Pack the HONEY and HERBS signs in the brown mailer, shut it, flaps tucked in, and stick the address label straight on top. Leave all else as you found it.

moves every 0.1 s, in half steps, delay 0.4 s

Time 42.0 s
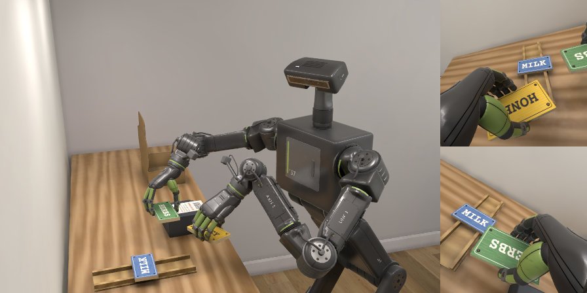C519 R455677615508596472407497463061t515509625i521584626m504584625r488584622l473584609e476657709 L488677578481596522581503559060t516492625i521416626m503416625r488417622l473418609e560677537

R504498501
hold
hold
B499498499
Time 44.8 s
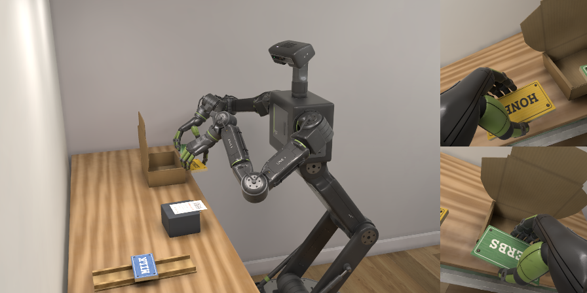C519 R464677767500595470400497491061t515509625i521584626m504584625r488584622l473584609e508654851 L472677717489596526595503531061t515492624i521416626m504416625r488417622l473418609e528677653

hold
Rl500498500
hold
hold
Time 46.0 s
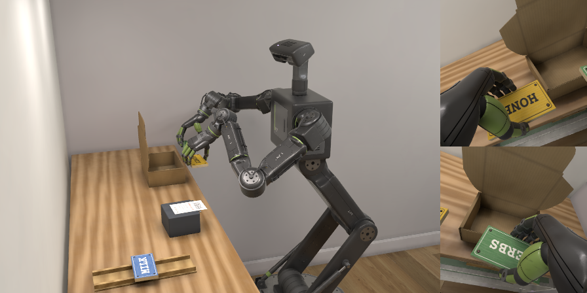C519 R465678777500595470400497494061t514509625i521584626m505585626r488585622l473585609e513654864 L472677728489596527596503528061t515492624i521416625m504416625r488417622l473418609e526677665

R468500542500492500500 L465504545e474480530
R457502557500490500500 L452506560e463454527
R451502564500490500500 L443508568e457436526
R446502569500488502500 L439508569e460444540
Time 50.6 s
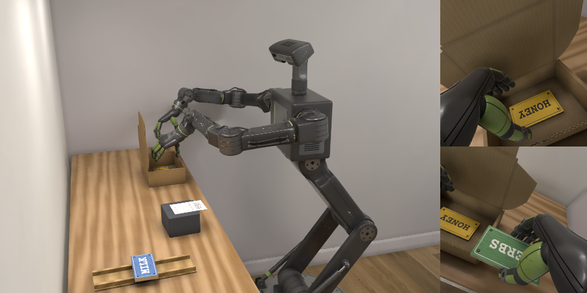C519 R437681811505596471404497473061t516509625i521584626m504584625r487584622l473584609e522650871 L440684758484594529596508527081t515501625i521405626m504406626r488405621l473406607e509645682

R503502403 L519486412497494515500e542498429
R503504403 L490484416498492517500
R499512410t499530495l501498500 L454480432498492517500
R494520426 L428478452499494515500
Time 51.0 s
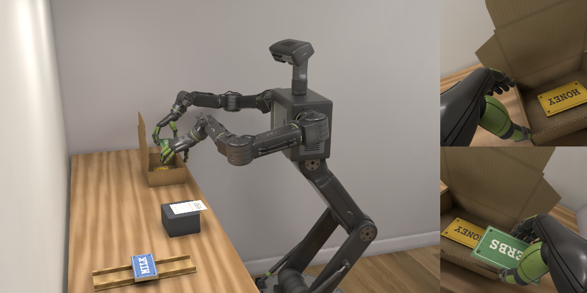C519 R437682794505596471404497473061t514509625i521584626m504584625r488584622l472584609e514654864 L450682738474593527593517531081t515501625i521405626m504406626r488405621l473406607e517646661

R493528457 L416476461499494515500e492494510
R493530485 L414476464497494515500e487488515
R498516498 L419476467497494515500
L428480469499494513500
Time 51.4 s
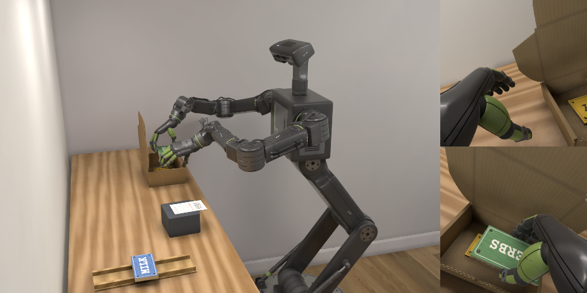C519 R437683773505596472404497473061t515509625i521584626m504584625r488584622l472584609e504658852 L448679720461589524589529536081t515501625i521405626m504406626r488405621l473406607e524646649

L445482473500494510500
R502498500i500487499l500497501 L463488481500496508500
L484494491
hold
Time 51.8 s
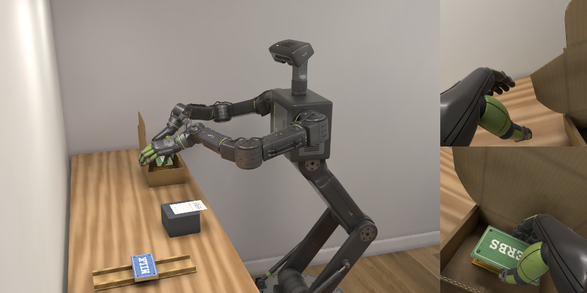C519 R435689767505596472404498473061t515509625i521584626m504584625r488584622l473584609e502661848 L428674712451585520584539539081t515501625i521405626m504406626r488405621l473406607e522645652

hold
Rl500498500
R502498500 Lt500495500i500505500m500506500r500506500l499506502
R500510498 Lt500489500i500511500m500512500r500512500l499513502
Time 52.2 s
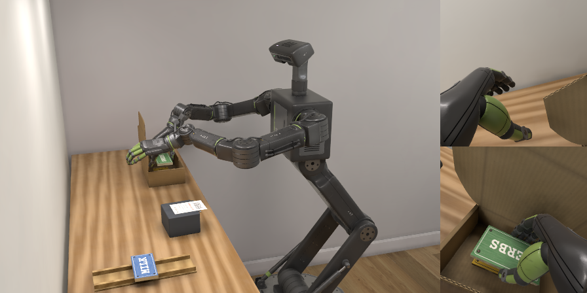C519 R435689767505596471404497473061t515509625i521584626m504584625r488585622l472584609e502661848 L419672707446582519580543541081t515501625i521405626m504406626r488405621l473406607e520645655

R500524498500500502500 Lt499489500i500511500m500512500r500512500l499512501
R499538496503500503500e503510497 Lt499490500i500511500m500511500r500511500
R497544497 Lt500491500i500504500m500505500r500505500l500501499
R497536497502500502500 Lt500497500i500505500m500504500r500504500
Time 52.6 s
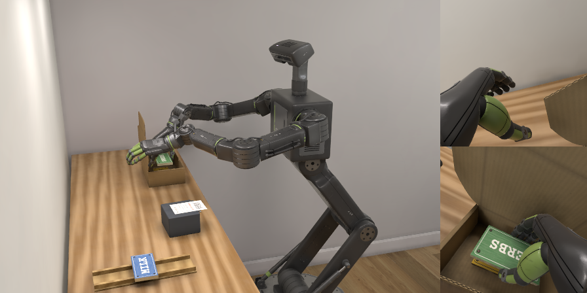C519 R435690767505596471404497473061t515509625i521584626m504584625r488585622l472584609e502661848 L419672707446582519580543541075t516499625i521408626m504409626r488409621l473411609e520645655

R502530498 L502498500t500497500
R502520498500500502500 Li500502500
R502516500 Lt500492499i500504499m500503499
R502508500 Lt500499500i500501500m500500499
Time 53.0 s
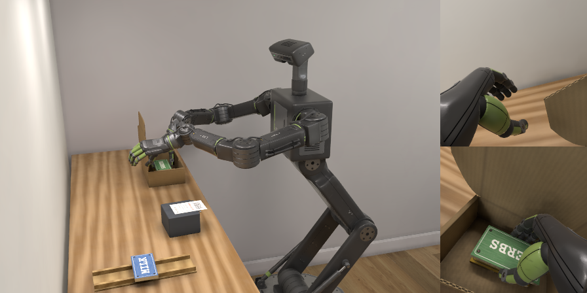C519 R434698767504596473404496473061t515509625i521584626m504584625r488585622l472584609e502664848 L419672707446582518580543541051t515486625i521420626m504421626r488421622l472420609e520645655

Rt500530495r500496500l500497500
Lm500499500
hold
R502502500 L500498502
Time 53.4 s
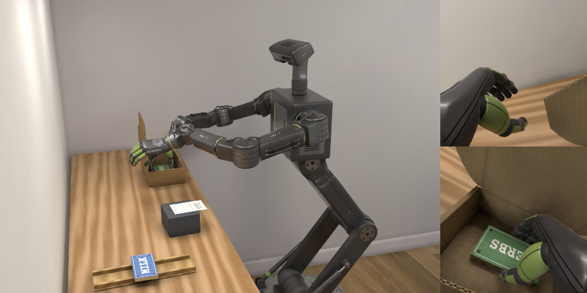C519 R434703767503596473404496473061t515509625i521584626m504584625r488585622l472584609e503666847 L419672707446582519580543541043t515482624i521424625m504424625r488422622l473420609e520645655

R502514500l501496501 L497498515
R504526499 L492498530
R504526499 L488498539e479496535
Rt501530495i500486498l500498500 L488498539e483496533
L503498530e488500521
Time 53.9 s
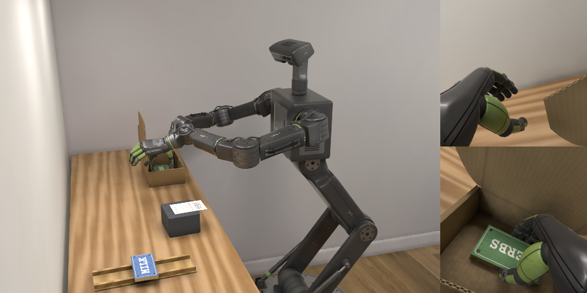C519 R434703767503596473404496473061t515509625i521584626m504584625r487584622l472584609e503666847 L419672708446582519580543541046t515484625i521423626m504423625r488422622l473420609e520645655

L521500522e497500505
L531498518
L531498522502502502500t502501500
L530500532510510498500t504501500
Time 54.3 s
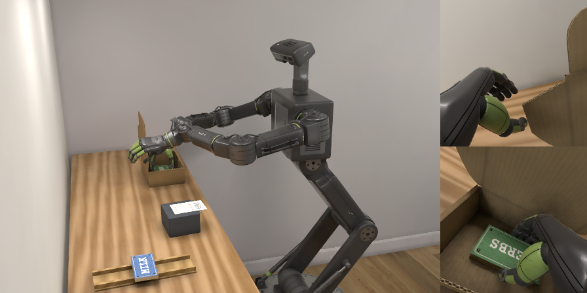C519 R433704767502596473404495473061t516508624i521584626m504584625r488584622l473584609e503667847 L417672715446582519580543541046t515484625i521423626m504423625r488422622l473420609e516645661

L528502543518520496500t505502500
L521502551521526495500t507502500
L516504552523526493500t507502500
L503502553523526493500t506501500
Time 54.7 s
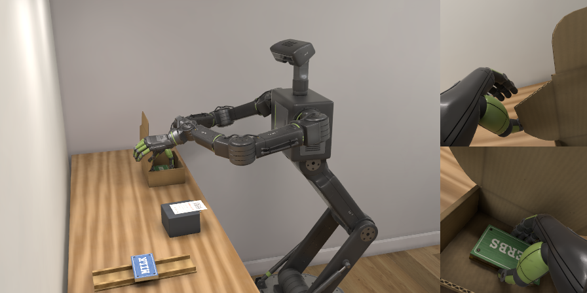C519 R433704767503596473404495473061t516508624i521584625m504584625r488584622l473584609e503667847 L422672719446582519580544541044t511482624i521423626m504423625r488422622l473420609e517645661

L496502548521524495500e496504509
L496498529514514497500t506501501
L500498510
hold
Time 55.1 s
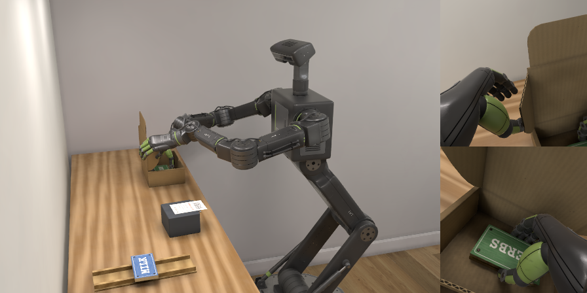C519 R433704767503596473404495473061t516508624i521584625m504584625r488584622l473584609e503667847 L427673730454580539588535532045t513483624i521423626m504423625r488422622l473420609e518648659

hold
L500500498504506499500t500495500i500505500m500504501r500505500l500505500
L498500498510512498500t499495500
L497502497512512497500t498495500i500506500m500505500r500505500l500505500
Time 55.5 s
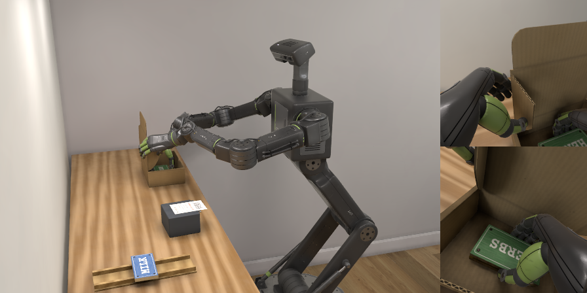C519 R433704767503596473404495473061t516508624i521584625m504584625r488584622l473584609e503667847 L426673737461576552592530525046t517484625i521423626m504423625r488422622l473420609e518648660

L498502498510512498500t499495500i500501500m500506500r500505500l500505500
L491506506506506499500t500494500m500506500r500505500l500505500
L485508518t501494500m500505500r500505500l500505500
L484508522t501493500m500506500r500505500l500505500
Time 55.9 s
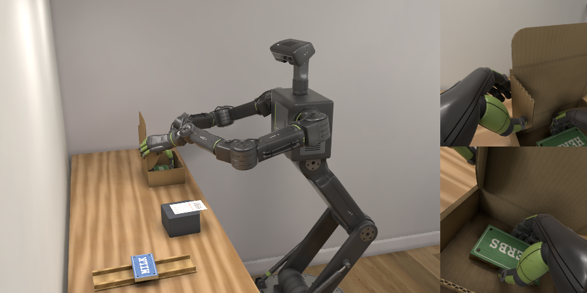C519 R433704767503596473404495473061t516508624i521584625m504584625r488584622l473584609e503667847 L426673737464575556593528522041t516482625i521426626m504426626r488426622l473424609e518649659

L486508519500500500500t500493500m500506500r500505500l500505500
L487510515t500500499m500506500r500505500l500505500
L491510514t500494498i500504499m500502499r500503500l500503500
L494506510t500492498i500505499
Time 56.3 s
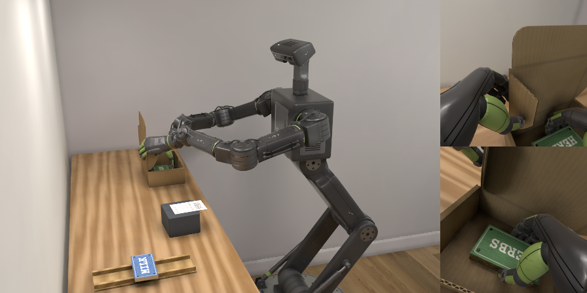C519 R433704767503596473404495473061t516508624i521584625m504584625r488584622l473584609e503667847 L425674739468572562595526518033t515478625i521427626m504432626r488432622l473430609e518649660

L497502505
L498500502
Lt500496499i500503500m500503499l500501500
Lt501495499
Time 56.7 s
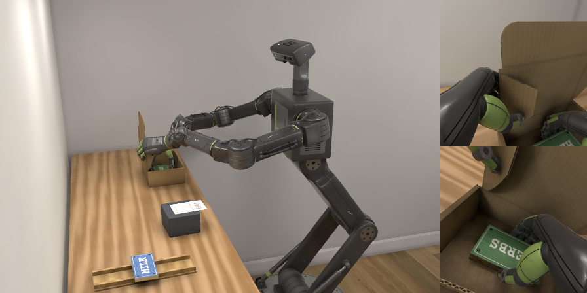C519 R433704767503596473404495473061t516508624i521584625m504584625r488584622l473584609e503667847 L422675742468572562595526518025t515473624i521428625m504438626r488438622l473435609e516650664

Lt501494498i500504499r500501500
Lt501492498i500504499m500503499l500501500
Lt501491498i500504499r500502500
Lt501491498m500504499
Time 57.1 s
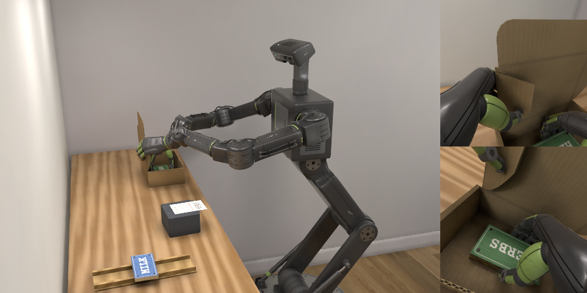C519 R433704767503596473404495473061t516508624i521584625m504584625r488584622l473584609e503667847 L422676743468572562595526518018t515468623i521432625m504438625r488438622l473436609e515650665

Lt501491497i500504499m500504499l500501500
Lt501490497i500506499m500505499r499501500l500502500
Lt501490497i500506499
Lt500490497i500506499m500505499r500501500
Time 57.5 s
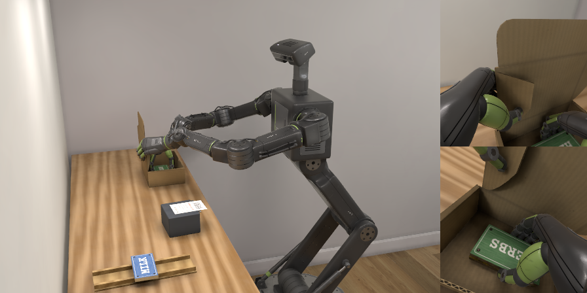C519 R433704767503596473404495473061t516508624i521584625m504584625r488584622l473584609e503667847 L422676743468572562595526518013t516465623i521435624m504439624r488439622l473437609e515650665

Lt500490496i500506498m500505498r500502500l500502500
Lt500489496i500507498m501506498r500502500
R504520499t500519499i500492500m500495500r500498500 Lt501488495i500507498r500502500
R504510499t500503500i500499500m500499500r500499500l500499500 Lt501487495i499508498m501506498
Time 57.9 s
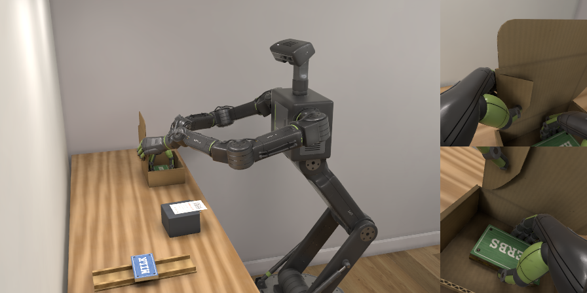C519 R433704767503596473404495473061t516508624i521584625m504584625r488584622l473584609e503667847 L422676743468572562595526518005t516460622i521438624m504442624r487440622l473439609e515650665

R506502499t500498500i500502500m500502500r500502500l500502500 Lt501486495r500501500l499501500
R506500499t500497500i500504500m500504500r500504500l500503500 Lm500507498r500501500
R504496499t500493500i500507500m500508500r500508500l499512498 Lt501485494i500509497r500501500l500502500
R504492499t499493500i500508500m500508500r500508500l500510498 Lt501482492i500511496m500508497r500501500
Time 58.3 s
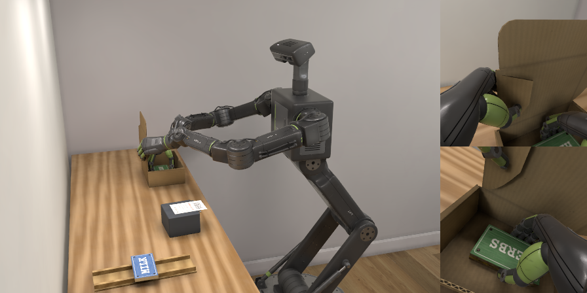C519 R433704767503596473404495473061t517508624i521584625m504584625r488584622l473584609e503667847 L421676743468572562595526518003t516459622i521440624m505443624r487443622l473441609e515650665

R504484499t499496500i500504500m500504500r500505500l500506499 Lt501481491i500512496m500509496
R506468499t499500500 Lt500485494i500510497m500508497r500501500l500501500
R508448500
R509426502 Lt501483493m501509496
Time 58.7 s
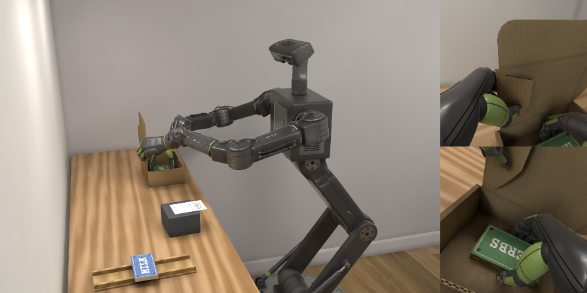C519 R433704767503596473404496473073t517502624i521590625m504590625r488590622l472593608e503667847 L421676743468572562595526518002t516459622i521440624m504443625r487444622l472442609e515650665

R507420515498500502500 Lt501480491i499512496
R502436549496502511500 Lt502477489i499513495m501510495
R497460579496506517500e542478562 Lt501480491i499512496m500509496
R492476596495506522500e556480570 Lt501477489i500513495m500510495
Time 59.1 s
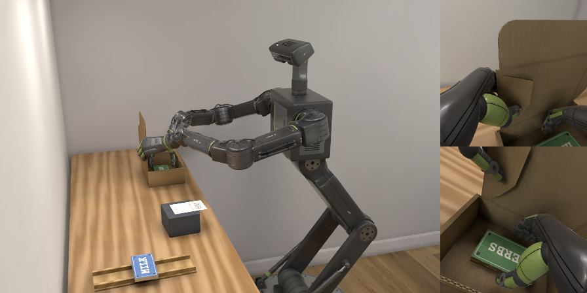C519 R435696767503596473404496473077t516500624i521593625m504593625r488593622l472595607e503664848 L421676743468572562595526518002t516459623i521440624m504444625r487445622l473443609e515650665

R489484601493506522500e564482568 L502502500t501476488i500514494m500511495
R489488599493508522500e564480560 L502504500t502475488i499516494m501512495r500502500l500501500
R487486597495508524500 L502506500
R485486600495506524500 L502510500
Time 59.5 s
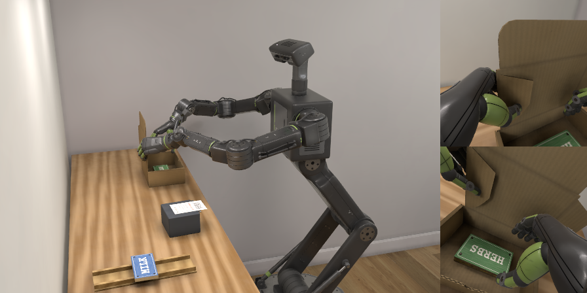C519 R434684780493595471404486476077t516501624i521593625m504593625r488593622l472595607e507659856 L421676743468572562595526518002t516459622i521440625m504444625r487445622l473443609e515650665

R479482589493506526500 L502512500
R461474566492510530500 L502514500500500498500t501475488m500513494r501505498
R445466537493510532500 L502518500
R432460509493510532500 L500520500
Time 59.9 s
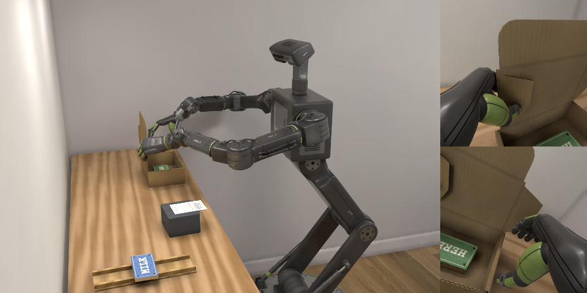C519 R430681802475591467407468482077t516501624i521593625m504593625r488593622l472595607e522654870 L421676743468572562595527518001t516458623i520440625m505444625r487446622l473444609e516650665

R425460494493510534500 L500522500
R422458491493510534500
R423462486494508530500
R427468473495506522500 Lt502474486i500515494m499510495
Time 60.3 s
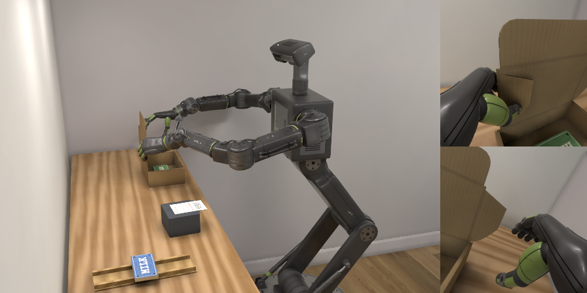C519 R419674815452580464416446491077t516501624i521593625m504593625r488593622l472595607e528652874 L421676743468571562595527518001t517458623i520440625m505444625r488447622l473444609e516651665

R437478465497506513500
R452484468
R470490476
R489494488500500502500 L504520501
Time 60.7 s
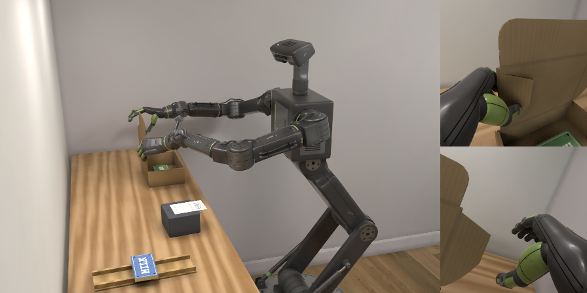C519 R401665812433565464430428499077t516501624i521593625m504593625r488593622l472595607e519662865 L421676743468571562595527518001t517458622i520440625m505444625r488447621l473444609e516651665

hold
R502498500
hold
R500498492
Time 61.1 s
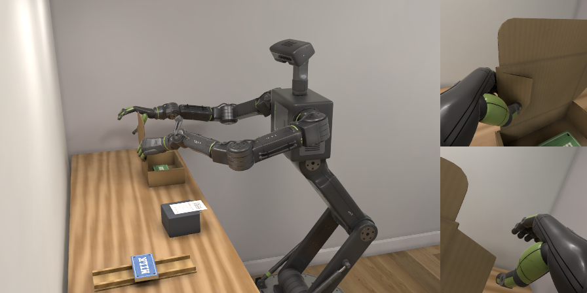C519 R392663806430562465433426501077t516501624i521593625m504593625r488593622l472595607e509666855 L421676743468571562595527518000t517457622i521439625m503444625r488447622l473444609e516651665

R502500479
R509502474
R520500477
R529498483
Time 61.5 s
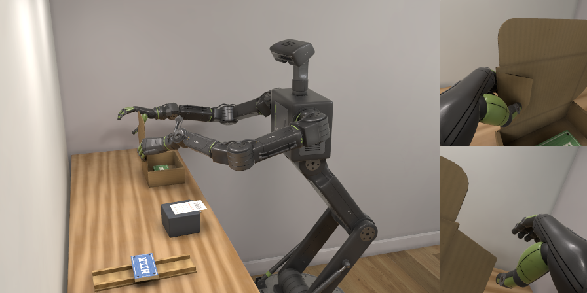C519 R392663806430562465434425501077t516501624i521593625m504593625r488593622l472595607e509666855 L421676743468571562594527518000t517457622i521439625m503444625r488447622l473444609e516651665

R534498486500498498500
R537498484500496492500
R540498479498496482500e508472525
R539500473496494474500t507499501e501462524
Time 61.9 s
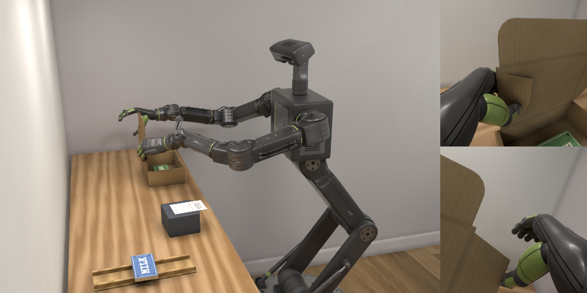C519 R394663802430562465434425501077t514501624i521593625m504593625r488593622l472595607e509669853 L421676743468571562594527518000t517457622i521439625m503444625r488447622l473444609e516651665

R535502466496492470500t509499501
R530502461493490469500t510500501
R522500458493490469500t509501501
R513500464494492473500t508502501
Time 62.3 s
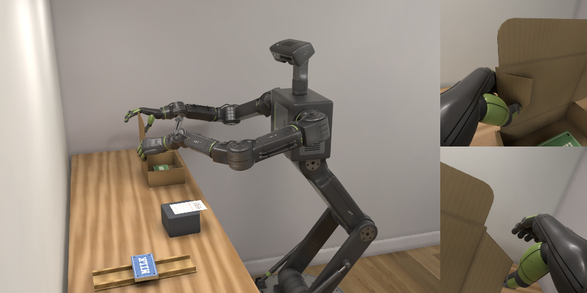C519 R402664800437568463427431499077t509501624i521593625m504593625r488593622l472595607e513667857 L421676743467571562594527518000t517457622i521439625m503443625r488447622l473444609e516651665

R508498480497496484500
R505496493
hold
Rt504501499
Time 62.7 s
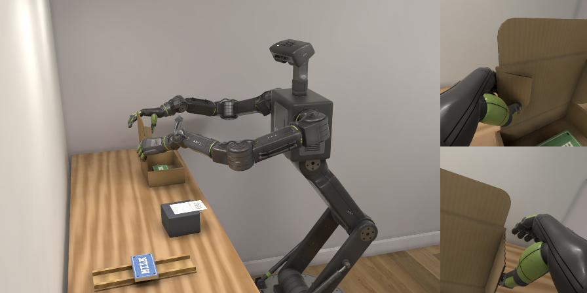C519 R408665792456579456414449495078t515500625i521593625m504593625r488593622l472595607e510661859 L421676743467571562594527518000t517456622i521439625m503443625r488447622l473444609e516651665

R504498499t500507499i500489500m500490500r500491500l500489502 L507518503498500500500e499506504
R508502500500498500500t498510499i500487500m500488500r500489500 L513512503497498515500e507526496
R515508503t498513500i500487500m500488500r500489500l500491501 L520510506493498526500
R523512503498500502500t500505500i500499500m499500500r500493500l500496500 L524510507494498530500
R528514504499502504500t502513500i499495500m500498500r500495500l500496500 L526510507495498532500
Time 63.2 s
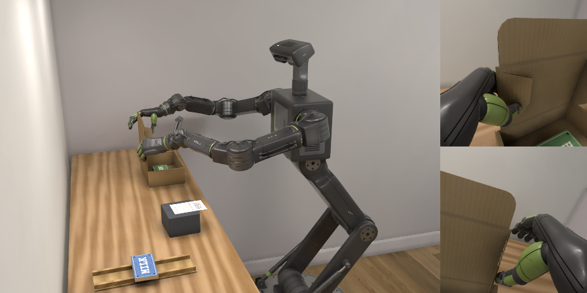C519 R409665790460580455412453495077t517501625i521593625m504593625r488593622l472595607e509660857 L421676743467571562594527518000t517456622i521439625m503443625r488447622l473444609e516651665

R532520505499502504500t503522497i499490499m500495499 L530514508494498530500
R534526507497502507500t504529495i499485498m500491499 L533516509497498523500
R536532506497502507500t502497500i500502500m500498500 L533520509501500512500t502476487i499517493m502511495
R536536504497502507500t501486503 L533524509
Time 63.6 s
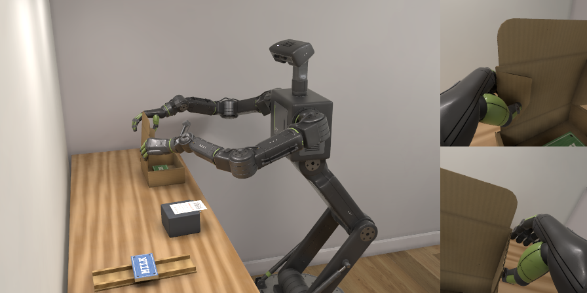C519 R412667791460580455412452494054t513511624i521579625m504581625r488581622l473583609e512660860 L424677744455567559588544517001t517457622i521439625m503444625r488447622l473444609e519660663

R531538503499504506500t501479503 L530528508
R525540503499504504500t502483502 L524528507t503474487i500513495r501507497
R518534500499502504500t503487500 L517528504t504472486i500510496
R510520506t503491500 L513524503
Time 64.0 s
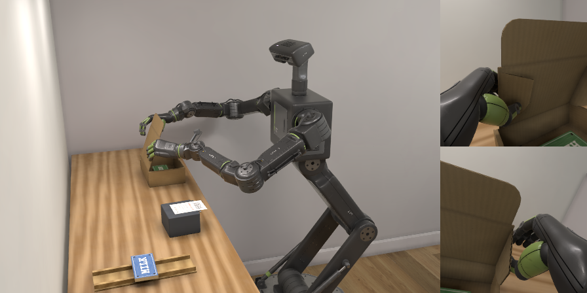C519 R419673793456577454414449496025t515532621i520569624m504575625r488578622l473580609e519663865 L429679745444560556579559516001t517457622i521439625m503443625r487445622l473444609e524672663

R501492524502500500500t503494500 L509520502t506469484i499506498m500511496r501508496e504506501
R495458534505498495500t503498500 L504518501
R494424528508496492500t501503500
R498408509510496492500t499507500 Lt507470484r501508497
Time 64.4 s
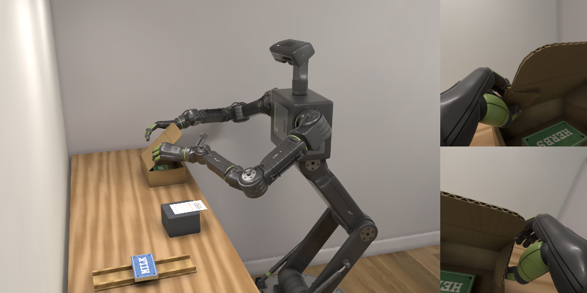C519 R424681794451575455417445499049t514513625i521577625m504577625r488578622l473580609e525668867 L434683747443560556579560516002t514461623i521444623m505443625r487442622l473444609e527677663

R510406479510498492500t499507500
R524422452508498492500t499505500
R539450428508496492500e462492476
R551472413507496494500 Lt508470484m499513495
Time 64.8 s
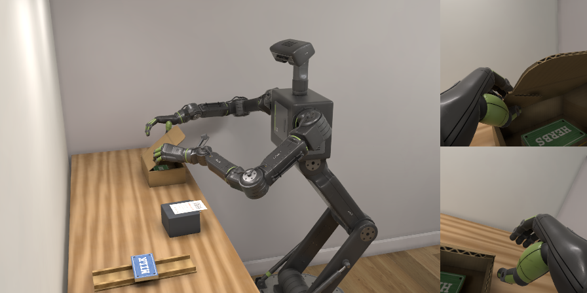C519 R423673800454578456415447495053t517509624i521577625m504577625r488578622l473580609e525659870 L435683747443560556578560516003t514461623i520444624m505442626r487440622l473444609e527677663

R554482408507498494500
R554488410507498494500
R552492413505498495500 L502516500
R547496424503498497500 Lt510469484i500506498r501508497
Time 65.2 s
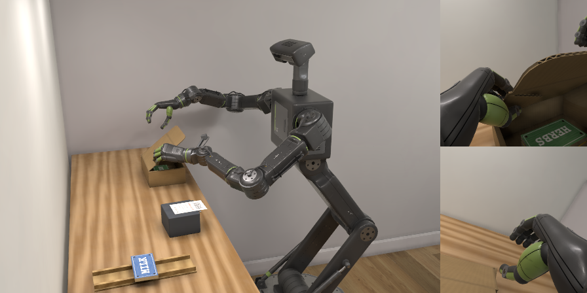C519 R428657791460583461412453490047t515516624i521577625m504577625r488578622l473580609e517654867 L435684747443560556578560516003t514460623i520444624m505441626r488440622l473444609e527677663

R537500445503498497500
R523500464
R511500483
hold
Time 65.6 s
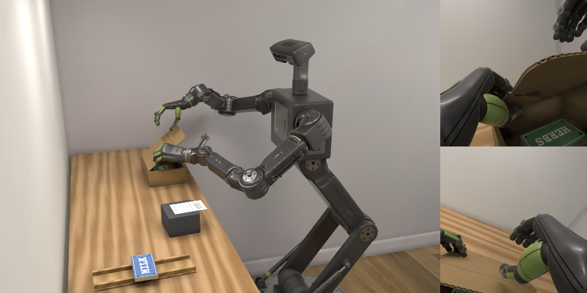C519 R440655772464586464411457486047t515516624i521577625m504577625r488578622l473580609e507656857 L435683747443560556578561515003t514460623i520444624m503441626r488440622l473444609e527677663

hold
hold
R500498500 Lt511469483r500507497
hold
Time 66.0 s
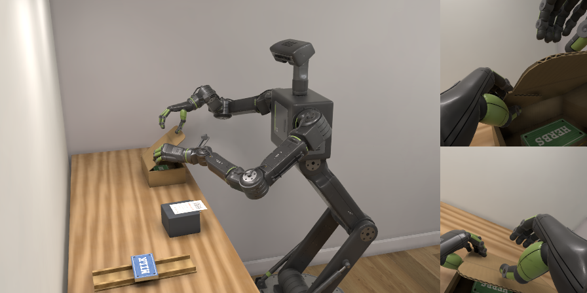C519 R446655763466587466410459485047t515516624i521577625m504577625r488578622l473580609e502658851 L435684747443559556578561515003t514460623i521443624m503441626r488440622l473444609e528677663

R498498500
hold
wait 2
R504502499 L502510500
R508506500 L502506500t512468482i500505498m501515494r501506498
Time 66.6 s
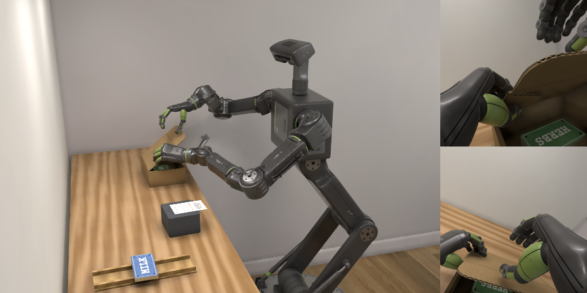C519 R445655764466587466410459485047t515516624i521577625m504577625r488578622l473580609e502658851 L435684747443559556578561515003t515460623i521443624m503441626r487440621l473444609e528677663

R519516502e511502512
R528528504e516504517 L502506500501500496500
R530540506 L504506501
R528550506 L502502500
R517556502t499496500 L500496500
